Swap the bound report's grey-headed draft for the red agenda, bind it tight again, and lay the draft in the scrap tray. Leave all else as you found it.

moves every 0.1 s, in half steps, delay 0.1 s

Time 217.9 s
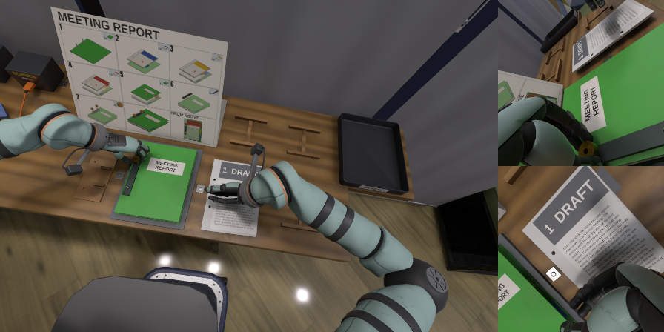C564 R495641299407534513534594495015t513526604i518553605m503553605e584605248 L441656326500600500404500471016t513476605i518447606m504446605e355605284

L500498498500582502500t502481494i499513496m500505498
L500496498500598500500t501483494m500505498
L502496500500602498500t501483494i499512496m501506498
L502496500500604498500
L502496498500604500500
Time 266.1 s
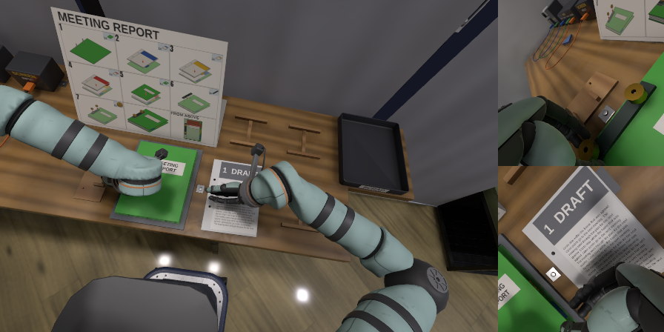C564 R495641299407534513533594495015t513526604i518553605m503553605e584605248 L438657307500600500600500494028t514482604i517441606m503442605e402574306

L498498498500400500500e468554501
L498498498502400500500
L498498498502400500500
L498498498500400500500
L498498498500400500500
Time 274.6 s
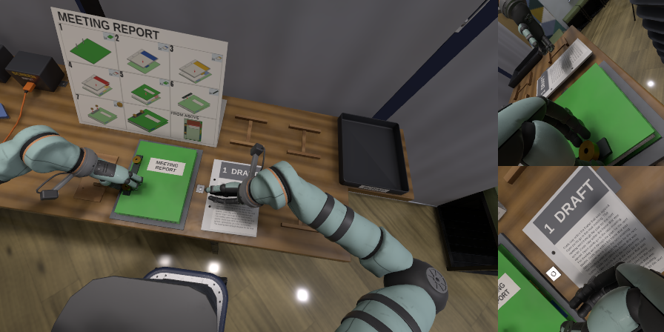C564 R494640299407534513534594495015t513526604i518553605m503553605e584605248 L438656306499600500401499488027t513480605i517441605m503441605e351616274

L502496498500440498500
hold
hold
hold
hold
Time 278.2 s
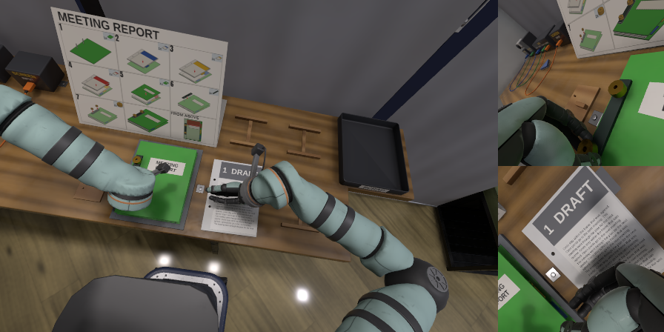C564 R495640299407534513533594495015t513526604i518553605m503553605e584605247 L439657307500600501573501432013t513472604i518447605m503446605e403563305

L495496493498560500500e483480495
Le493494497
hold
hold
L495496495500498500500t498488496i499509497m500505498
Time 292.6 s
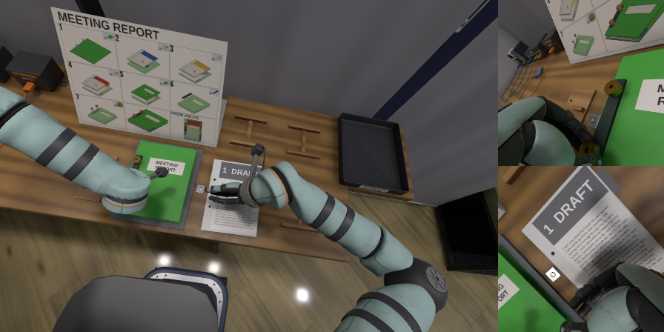C564 R495641299407534513533594495015t513526604i518553605m503553605e584606248 L439657307499600500573501432014t514474604i518448605m504448606e403566305

L497496494500560498500m500506497
hold
L497496494500504500500
hold
Lt499488496i499509497m500505498
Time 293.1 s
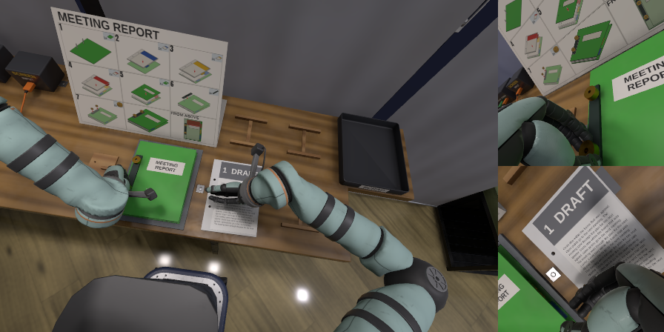C564 R495641299407534513533594495015t513526604i518553605m503553605e584606248 L439657307500600500544500410014t514474604i518448605m504447605e401561304

L497496494500498498500t500496499i500503499m500502499
L497496494500496498500t500501500i500499500m500499500
L497496496500496500500t500501500i500499500m500499500
L497496496500488500500t500502500i500499500m500498500
L497498496500452500500t500502500i500498500m500498500
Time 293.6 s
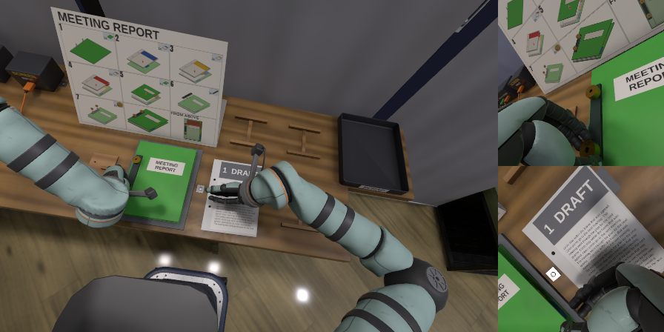C564 R495640299407534513533594495015t513526604i518553605m503553605e584606248 L438656307500600500549500413018t514476604i518445605m504445606e401561304

L500498498502416500500t500503500i500497500m500497500
L500498498502400500500e508546509
L500498498500396500500
L498498498500396498500m500498500
L498498498500398498500t499501500
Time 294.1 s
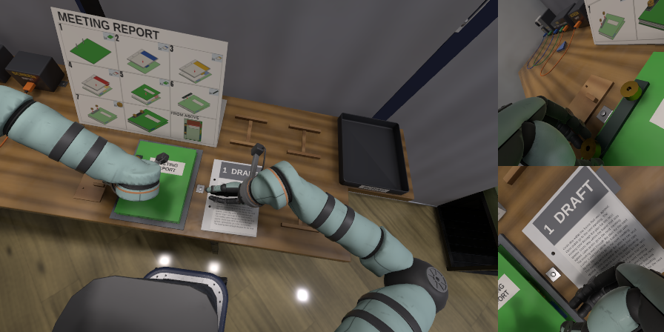C564 R495641299407534513533594495015t513526604i518553605m503553605e584605248 L438656307500600500597500476023t514479604i518442605m504443606e403570306

L498498498500398500500i500499500
L498498498500398500500
L498498498500398500500t500501501
L498498498502398500500e448560490
L498498498502398500500
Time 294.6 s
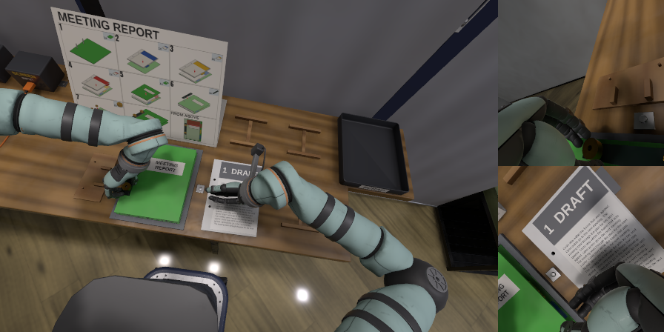C564 R495641299407534513533594495015t513526604i518553605m503553605e584605248 L439656306499600500565500576026t513480605i518441605m503441606e392586305

L498498498500398498500
L498500498500398498500
L498498498500398500500
L498498498500398500500
L498498498502396500500
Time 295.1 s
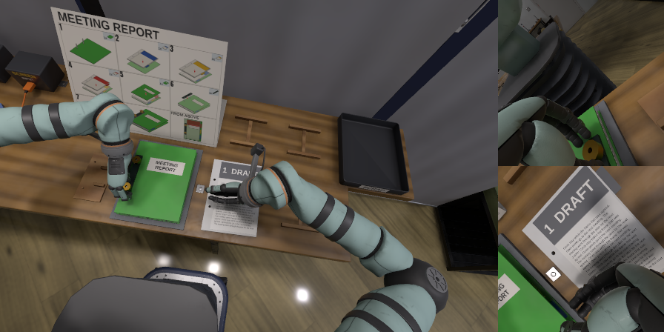C564 R495641299407534513533594495015t513526604i518553605m503553605e584605248 L438656307500600500482500598026t513480605i518441605m503441606e376599299

L500498498502396500500
L500498498500396498500e437554435
L499498496500398498500
L499498496500406500500
L502496498500442498500
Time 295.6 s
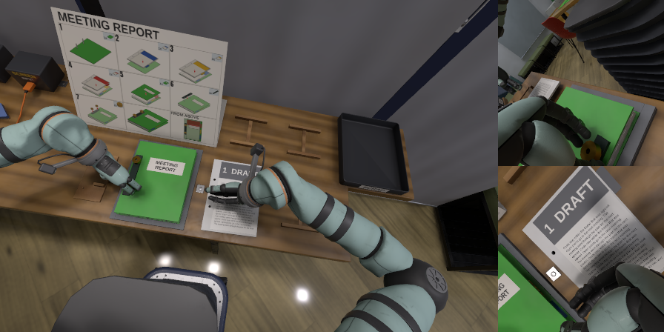C564 R494640299407534513534594495015t513526604i518553605m503553605e584605248 L438656307499600500405499531026t513480605i518441605m503441606e355614279

L502498498502480498500
hold
hold
L499498496498504500500t500496500i500503500m500503500
L497498496498506500500t500494500i500505500m500506500
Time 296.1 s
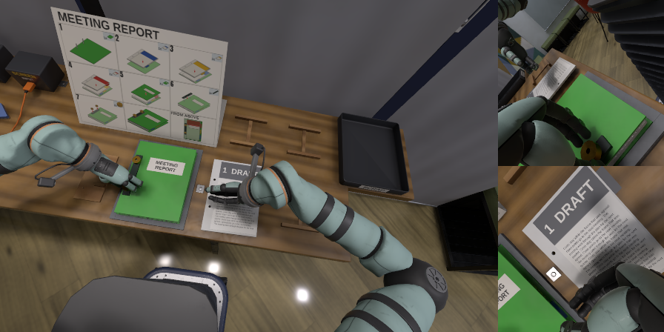C564 R495641299407534513533594495015t513526604i518553605m503553605e584605248 L438657307500600500403500523026t513480605i518441605m503441606e354615277

L497498496500506502500t500494500
L497496496500504502500t500494500i500505500m500506500
L500496498500504500500t500498499i500501500m500501499
L500498498500512500500t500492498i499504499m500503499
L500498498500544500500t501486495i499507497m500505497
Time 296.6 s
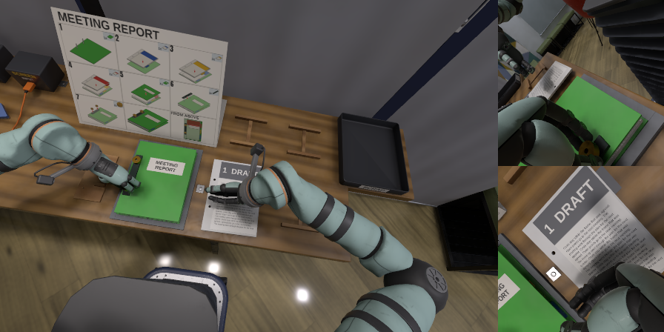C564 R494641299407534513534594495015t513526604i518553605m503553605e584605248 L438657306499600500405499530016t513475605i518447605m503446606e354614279

L500498498500578500500t501488496i499506498m500504498
L502496500500594500500t500488496i500507498m500505498
L502496498500598500500t500487496
L502496498500598500500t499485495i500509497m501506498
L502496498500598500500t499484494
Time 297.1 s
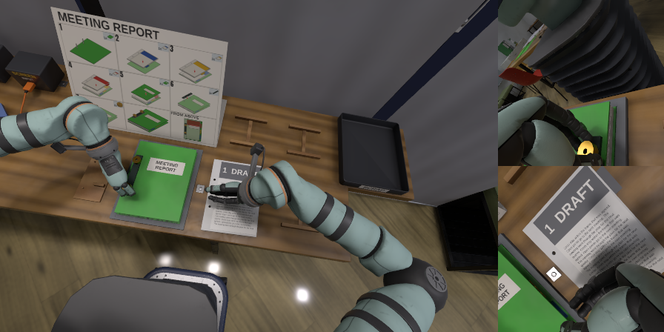C564 R494641299407534513534594495015t513526604i518553605m503553605e584605248 L437657307500600500451500587013t514474604i518448605m503447605e365606291

L501496496500598500500
L501496496500598502500
L501494496500598502500
L501494494500598500500
L501496494500600500500
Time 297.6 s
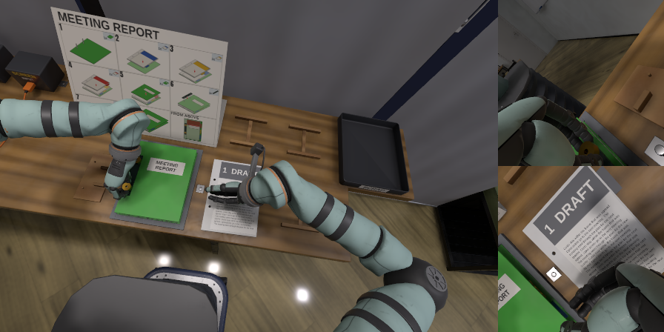C564 R495641299407534513534594495015t513526604i518553605m503553605e584605248 L438657307500600500541500591013t514474604i518449604m504448605e384592303

L501496494500600502500
L501494492500598502500e552456508
L501494492500598500500
L499496492500598500500
L499496492500592500500t496483495
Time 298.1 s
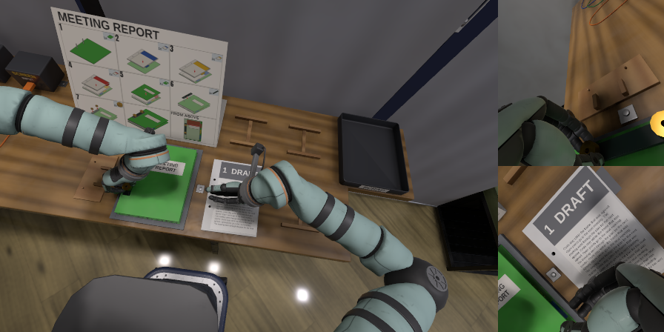C564 R495641299407534513533594495015t513526604i518553605m503553605e584605248 L438657307500600500598500521013t516474604i518448605m504449605e399578306

L499496492500558500500
L497496492500520500500
hold
Lt494483494
L497496492t495487496i499507498m500503499
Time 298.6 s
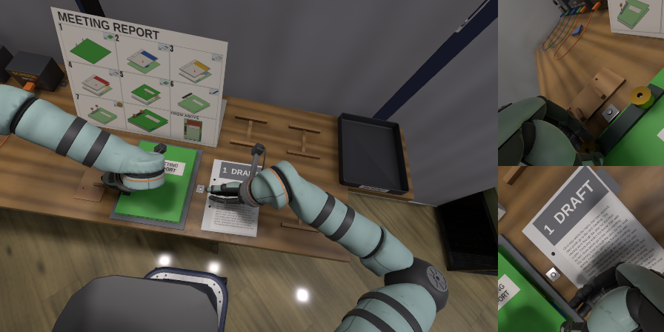C564 R495641299407534513533594495015t513526604i518553605m503553605e584605247 L438657307499600500599500486013t516474605i518448605m504449605e402572306

L497496492500498500500t498496499i500502500m500501500
Lt500501500i500499500m500499500
L497496492500496500500t500501500i500499500
L497498494502488500500t499501500i500498500m500498500
L497498496502456498500t498502500i500498500m500497500
L498498498500420498500t498504500i500495500m500494500
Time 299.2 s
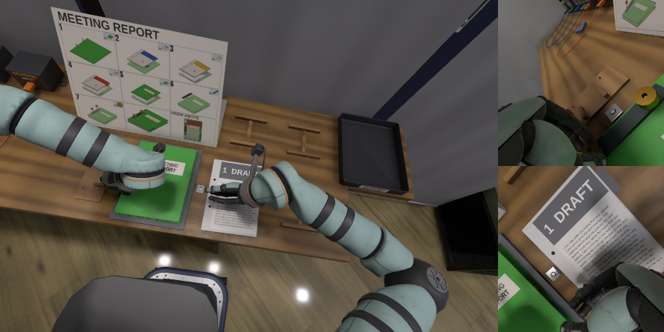C564 R495640299407534513533594495015t513526604i518553605m503553605e584605248 L438657306499600500600501496018t518477605i518445605m504447605e401574306

L498500498500406500500t496504499
L498498498500410500500i500498500e465550498
L498498498500444500500t497501499
L498498498t498500500i499500500
hold
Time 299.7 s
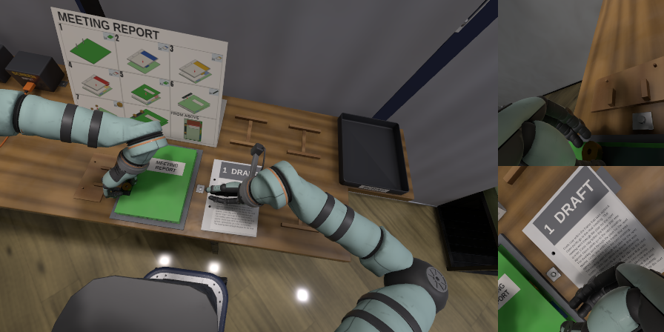C564 R494641299407534513534594495015t513526604i518553605m503553605e584605248 L438657306499600499580501560027t514481604i518442605m504442605e395583306

hold
L500498500502502500500t500497500i500502500m500502500
L500498500502504498500t500495500i500505500m500505500
Lt500495500
L498498498500504500500t500496500i500505500m500505500
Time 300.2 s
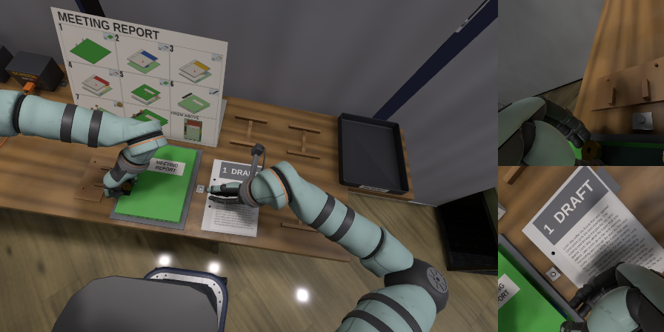C564 R495641299407534513533594495015t513526604i518553605m503553605e584605248 L438657307500600500581500559023t513479604i517443605m504443605e395583306

L498498498500506500500t500501500
L498498498500512500500t501491497i500506498m500502499
L498498498500544500500t502481494i500511496m500504498
L500498498500578500500t503474490i499515494m500506497
L500496498502592500500
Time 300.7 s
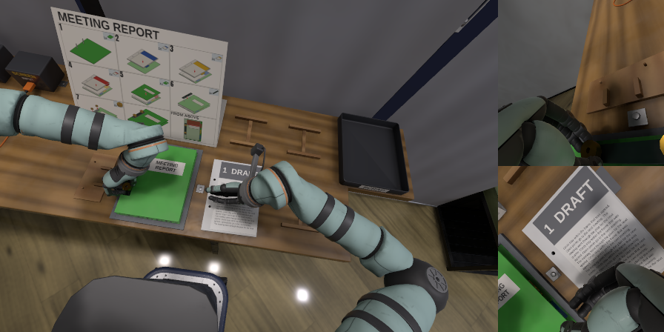C564 R495641299407534513533594495015t513526604i518553605m503553605e584605248 L438657307500600500593500536014t514475604i518447605m504449604e399578306

L498496498502588500500t501476490i499518493m500506498
L498496498500554502500
Lt498477491
L498496498500502500500i501520492
hold
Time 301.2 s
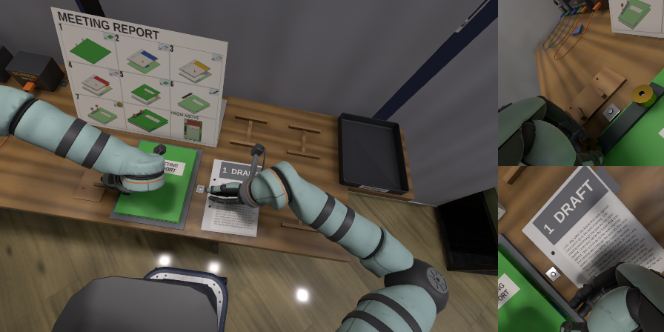C564 R495641299407534513533594495015t513526604i518553605m503553605e584605248 L438657307500600500599501486012t517473604i515446605m503451604e403572306

Lt497482493i502516494m500503498
Lt499494499i501505499m500501500
L498496498500498498500t500501500i500499500m500499500
L498496498500496498500t500501500i499499500
L498496498500494500500t500501500i500498500m500498500
L500492498500492500500t499502500i500498500m500497500
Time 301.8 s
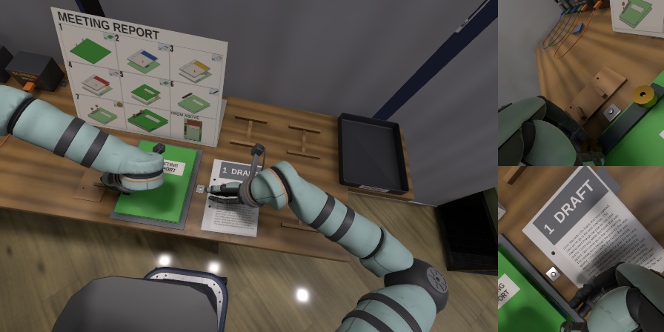C564 R495641299407534513533594495015t513526604i518553605m503553605e584605248 L438657307500600500599500488016t518475604i515444605m503449604e402572306

L500488498500494500500t499505500i500495500m500492500
L498478498500496500500t497507500i501494500m500491501
L498470498t497506500i502497500
L498472498t497503500i502499500e496492499
L498478498t498501500i502500500
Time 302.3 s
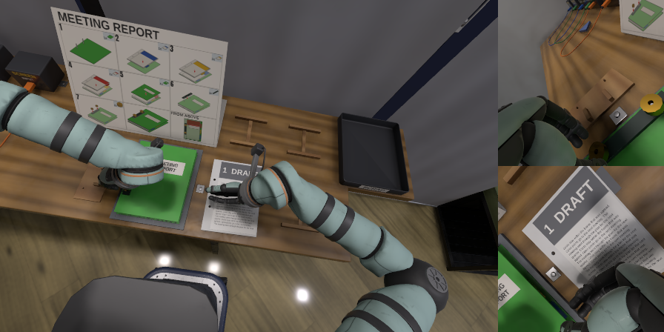C564 R495641299407534513533594495015t513526604i518553605m503553605e584605248 L438653307500600500600500492029t515482604i516439605m503440605e401569306

Lm500499500
Lt499500500
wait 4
L498496498
hold
hold
hold
R508500499499500496500t500495500i500505500m500505500 L498490498
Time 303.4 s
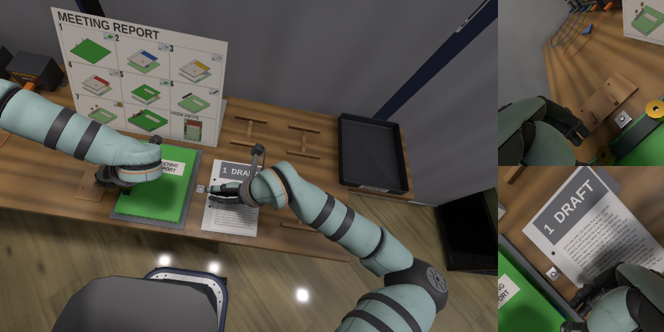C564 R495641299407534513533594495015t513526604i518553605m503553605e584605248 L438650307500600500600500492031t513483604i518439606m503439605e400568306

R520502501499500494500 L498478500502500500500
R539504502498498490500i500504500 L494466503504502499500
R557506503499498484500 L489456508506508499500
R566508505499498480500 L481456517512514498500
R570510505496498478500 L474460527518518497500
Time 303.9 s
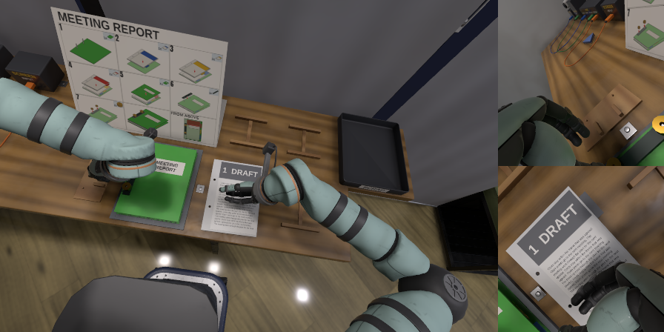C564 R506643300411543512543590494024t513521604i518558605m503558605e587601245 L436642309501600504599500488031t513483604i518439606m503439605e398562304

R572512507496500478500 L471464531520522497500
R572512507498500478500 L470468529520522497500
R568510505499498480500 L477476522514516498500
R561508504497498482500 L484484513508510499500
R545504503498500486500 L493490505506506499500
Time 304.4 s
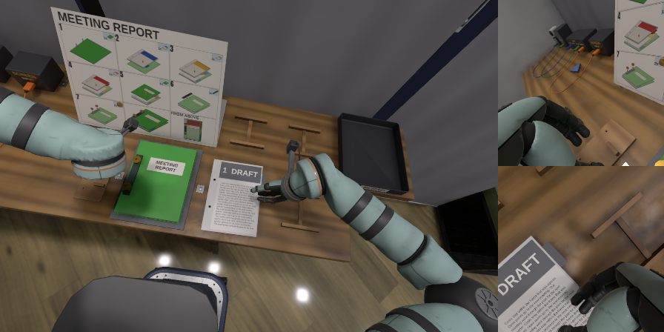C564 R526647302420560509559580493025t513521604i518558605m503558605e591592241 L430634317506598519596500471031t513483604i518439606m503439605e389553300

R527502502498500490500
R512500500
hold
hold
hold
hold
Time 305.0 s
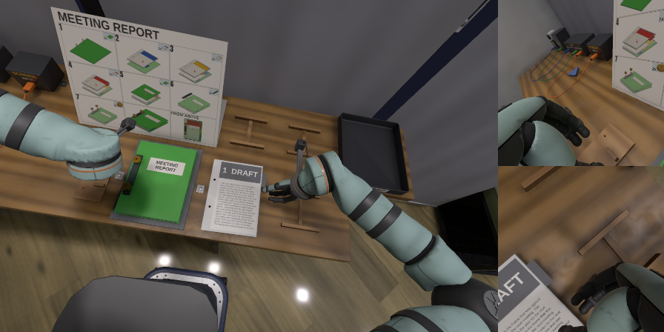C564 R532648303424564509564577492025t513521604i518558605m503558605e591589240 L430634317506598520595500469031t513483604i518439606m503439605e388552300

hold
R496496499
hold
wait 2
R496506499501500492500
R492516499500500486500
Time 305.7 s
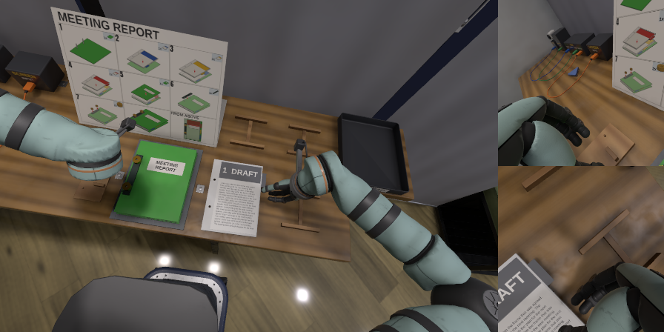C564 R531649303424565509564576492025t513521604i518558605m503558605e591590240 L430634317506598520595500469031t513483604i518439606m503439605e388552300

R488526498496500478500
R486534498497500470500
R486536500497500472500
R486532500498500478500
R488526500500500486500
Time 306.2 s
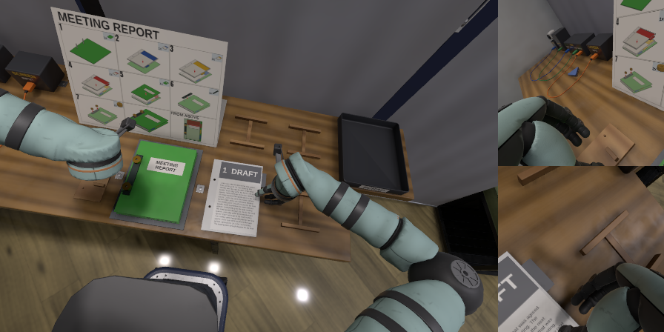C564 R529658303440580507579560491025t513521604i518558605m503558605e587593249 L430634317506598520595500469031t513483604i518439606m503439605e388552300

R488522500500500490500
R488514498499500494500
R486506498
R486502500
R484500501
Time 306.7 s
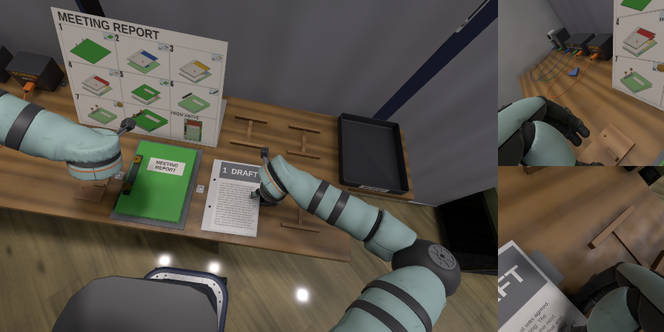C564 R526663303446584506583555491024t513521604i518557605m503557605e583596254 L430634317506598520595500469031t513483604i518439606m503439605e388552300

R486500500500500500500
R488500500
hold
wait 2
Rt500504500i500496500m500496500
hold
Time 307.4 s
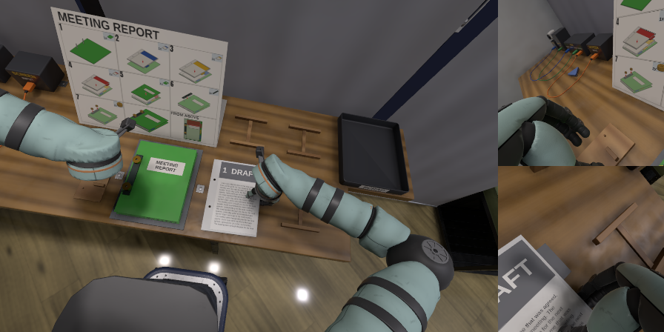C564 R524663304446584506584554491024t513521604i518557605m503557605e582597256 L430634317506598520595500469031t513483604i518439606m503439605e388552300

R499500496t500504500i500501500m500495500
Rt500499500m500495500
R501496496m500495500
R501496496500500502500m500495500
Rt500502500i500501500m500500499
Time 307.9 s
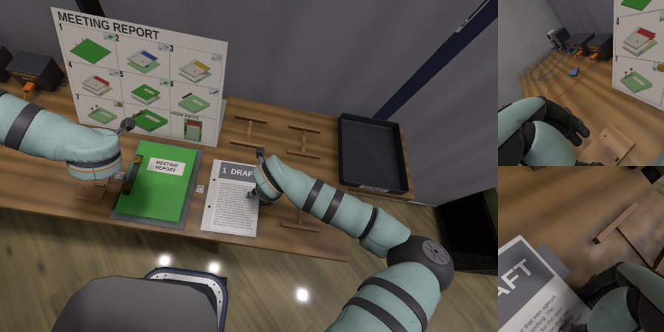C564 R524663303446584506583554491019t513522604i518556605m503551605e582597256 L429634317506598520595500469031t513483604i518439606m503439605e388552300

R502498498t500506499i500498500m500499499
R502496498t501509498i500496499
R502496498500500502500m500497499
R500496498501500508500t500506499i500496500m500496499
R500496498502500512500
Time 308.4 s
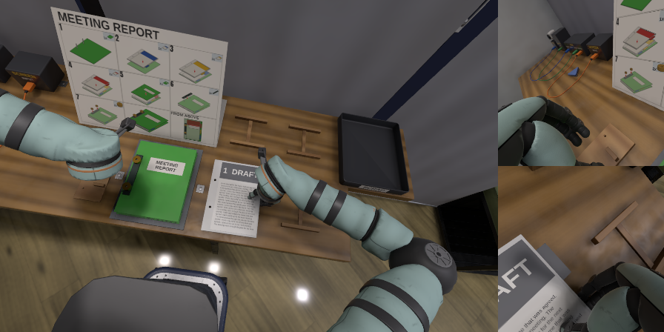C564 R524663303444583506582556491014t513525604i518554604m503550605e583597255 L429634317506598520595500469031t513483604i518439606m503439605e388552300

R500496498503500518500i500497499
R498496498504500524500t500505499i500496499m501496499
R498496498502500526500t500505499m501496498
R496496499503500528500
R498496498505500530500m500496499
